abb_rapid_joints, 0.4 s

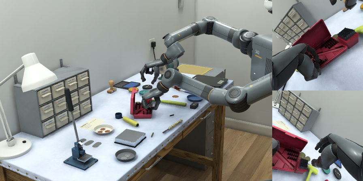R joints 75 89 -74 109 -129 63 -98, 613 -324 143, 24 -5 -97, 84 -49 24, 34, tips 17 22 123, 26 72 124, 6 72 125, -13 40 67. L joints 62 2 -58 65 22 -68 54, 645 -177 31, 6 -2 -100, -95 30 -6, 0, tips 17 -37 107, 24 -53 108, 6 -45 64, -14 -42 57. Torso joints 548. Camera 1025 1454 760, -18 -92 -35, -98 20 -4
T_ROB_R: MoveAbsJ [75.2,89.4,-73.6,108.6,-128.7,63.3,-98.4], vmax, fine, tool0;
T_ROB_R: g_MoveTo 33.6;
T_ROB_R: Set_thumb [17.0,21.7,123.4];
T_ROB_R: Set_index [25.8,72.1,124.4];
T_ROB_R: Set_middle [5.6,71.6,124.6];
T_ROB_R: Set_ring [-13.1,40.4,66.6];
T_ROB_L: MoveAbsJ [61.9,1.7,-58.3,65.5,21.8,-67.5,54.4], vmax, fine, tool0;
T_ROB_L: g_MoveTo 0.0;
T_ROB_L: Set_thumb [17.0,-36.5,106.8];
T_ROB_L: Set_index [24.5,-53.1,108.4];
T_ROB_L: Set_middle [5.6,-44.7,63.5];
T_ROB_L: Set_ring [-13.5,-42.4,56.7];
Set_torso [548.3];

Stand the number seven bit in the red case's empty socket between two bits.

T_ROB_R: g_MoveTo 34.1;
T_ROB_R: Set_thumb [16.9,21.8,123.5];
T_ROB_R: Set_index [25.7,72.2,124.4];
T_ROB_R: Set_middle [5.6,71.7,124.7];
T_ROB_R: Set_ring [-13.3,40.4,66.7];
T_ROB_L: MoveAbsJ [61.5,1.9,-58.5,65.8,21.6,-67.5,54.6], vmax, fine, tool0;
T_ROB_L: Set_thumb [18.1,-40.5,105.0];
T_ROB_L: Set_index [24.5,-49.6,106.3];
T_ROB_L: Set_middle [5.6,-44.3,63.8];
T_ROB_L: Set_ring [-13.4,-42.4,56.6];
